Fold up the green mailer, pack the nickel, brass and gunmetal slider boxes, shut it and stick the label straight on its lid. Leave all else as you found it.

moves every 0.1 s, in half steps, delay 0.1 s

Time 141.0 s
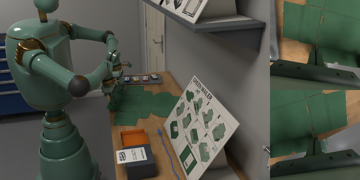C526 R467671558512599499487501401002e439609490 L474672610511599498487500401002e452606681

R515502495503502538500 L514500500508500535500
R515504495503502538500 L514500500506500535500
R513504496503502538500 L516502501506500535500
R513506496502502536500 L516502499506500533500
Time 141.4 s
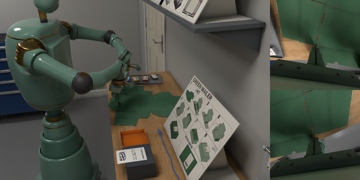C526 R470671558484599503487501401002e442608495 L477672610484599502487500401002e455604673

R513506496502500536500 L514504500506500533500
R513508496502500536500 L512504500508500535500
R511508496502500536500 L514506500508500535500
R511508496502500536500 L514506500506500535500
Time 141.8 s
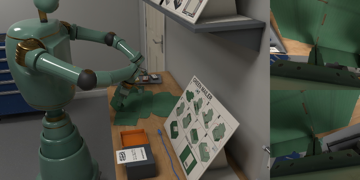C526 R473672557459591507486501401002e446608504 L480673610458591505488500401002e458605660

R511508496502500534500 L512506500505500532500
R506506497499500520500 L506502499505502517500
L500500500503502506500
hold
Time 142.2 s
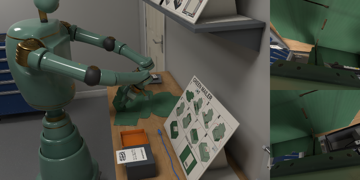C526 R476673557439579509486501401002e449609518 L482674609439579508487500401002e458607642

R498502498498500500500
hold
R498502498498500500522 L500498502502500500522
R497498496 L499494504
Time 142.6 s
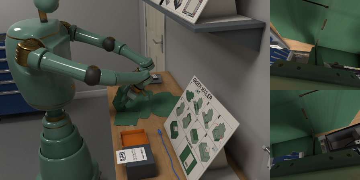C526 R476673557439579509486501401002e449610518 L482674609439579508487500401002e458608642

R499492494498500500525 L501490506500500500507
R505484493499500496500 L507486505499500494500
R513478494500500490512 L517478503498500488511
R529468489499500480500 L531468503495500481500
